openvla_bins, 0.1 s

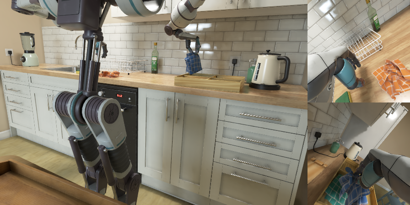R 299 -354 1417, 28 96 8, 83 -20 -52, 0, tips 22 40 153, 31 60 154, 6 59 154. L -443 -393 1678, -3 97 25, -47 21 -86, 45, tips 22 -25 153, 30 -91 154, 5 -91 155. Base. Camera 1128, 3 -97 -25

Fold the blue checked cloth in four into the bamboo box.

139 130 123 128 129 128 0 128 128 128 128 128 128 128 128 128 128 128 128 128 128 128 98 128 128 128 128 128 128 128 128 128 128 128 128
